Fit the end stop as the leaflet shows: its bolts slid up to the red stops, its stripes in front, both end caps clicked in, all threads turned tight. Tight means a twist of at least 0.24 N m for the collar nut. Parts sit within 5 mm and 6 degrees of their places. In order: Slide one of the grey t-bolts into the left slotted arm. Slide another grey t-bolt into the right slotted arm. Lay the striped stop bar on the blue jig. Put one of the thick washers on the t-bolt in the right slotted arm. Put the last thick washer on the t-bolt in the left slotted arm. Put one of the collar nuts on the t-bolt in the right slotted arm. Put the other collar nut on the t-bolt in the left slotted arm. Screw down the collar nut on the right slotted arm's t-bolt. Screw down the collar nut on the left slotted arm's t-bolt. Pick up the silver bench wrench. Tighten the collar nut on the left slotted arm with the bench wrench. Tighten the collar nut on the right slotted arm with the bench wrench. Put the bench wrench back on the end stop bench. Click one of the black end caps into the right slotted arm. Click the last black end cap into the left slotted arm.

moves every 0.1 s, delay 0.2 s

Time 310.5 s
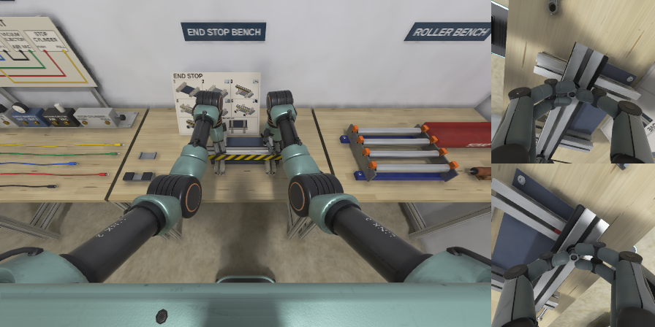C554 R525649377500600500548500412006t500486630i512511631m488509630e538596298 L470649377500600500480500598002t500512629i512494629m488491630e458597298 E500554

Rt500506497i500495498m500497498 Lt500496499i500501500m500505498
hold
Lt500496498
Li500502499
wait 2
R499499499500498500500t500503498i500497499m500498499 L499499498501499500500t500498499i500501500m500503499
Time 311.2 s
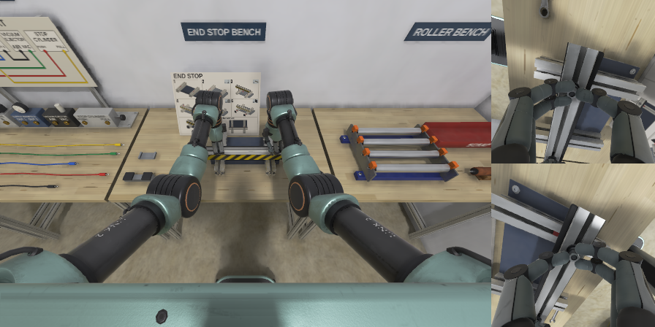C554 R525649377500600500547500412006t500487630i512511631m488509630e538596298 L470649377500600500480500598002t500512629i512494630m488491631e458597298 E500554

R499499499500495500500t500501500i500499500m500499500 L499499498501495500500t500499500i500501500m500501500
R499499498501485500500t500498500i500501500m500501500 L499499498500485500500t500501500i500499500m500499500
R500499498501473500500t500497500i500503500m500503500 L500500498500473500500t500503500i500497500m500497500
R500499499500459500500t500495500i500505500m500505500 L500500498500459500500t500504500i500495500m500496500
R500498499500449500500m500505500 L500499498500448500500t500506500i500491500m500493500
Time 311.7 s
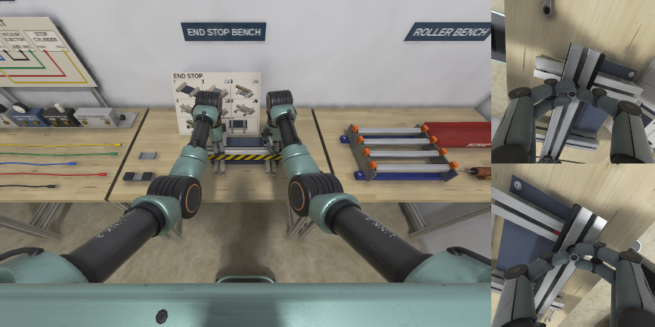C554 R525649377500600501560500420008t500486630i512511631m488509630e538597298 L470649377500600501466499594004t500513630i512494630m488490631e458597298 E500554

R500498499500443500500 L500499499500443500500m500493500
R500499498500442500500t500500499m500503500 L500499499500443500500t500501500m500494500
R500499499500441500500i500501499 L500499499500442499500m500496500
R500499498500442500500i500500499 L500498498500442499500i500499501m500499500
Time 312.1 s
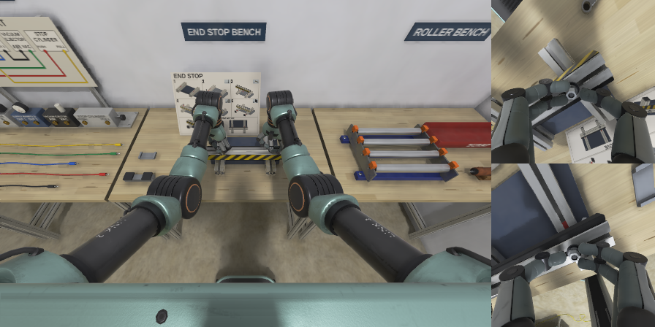C554 R525649377500600500600500491016t500482630i512516632m488515630e538596298 L470649377500600500407499538017t500519630i512485630m488483630e458597298 E500554

R501499498500442500500t500501500 L500498498500442500500m500502500
R500499498500443500500 L500499498500443500500
R501499499501441500500 L500499499501441500500
R500498499501442500500 L500499499501441500500
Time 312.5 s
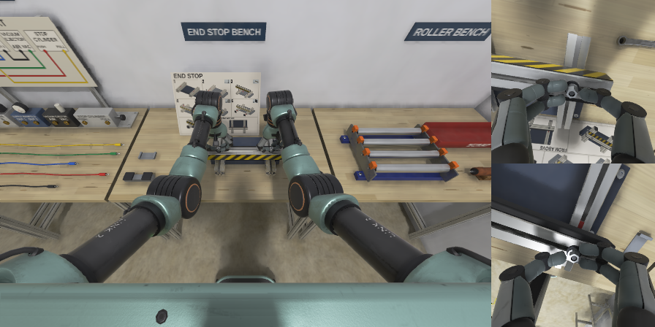C554 R525649377500600500581500559016t500482630i512516631m488516630e538596298 L470649377500600500405500468017t500517630i512484631m488483630e458597298 E500554

R500499498500442500500 L500499499500442499500
R500499498500442499500 L500499498500442499500
R500499499500442499500 L499499498500442500500
R500499499500442500500 L500499498500442500500
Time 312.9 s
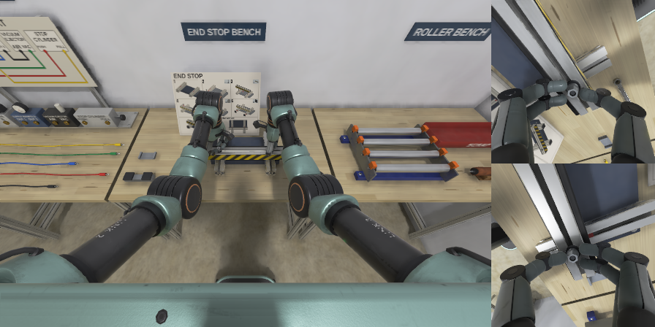C554 R525649377500600500511500599016t500483630i512516631m488516630e538596298 L470649377500600500461501408016t500517630i512484631m488484630e458597298 E500554

R500498499500441500500 L500498499500441500500
R501499498500442500500 L500498499500442500500
R500499498500441500500 L500499499501441500500
R500499498500441500500 L500499498501441500500
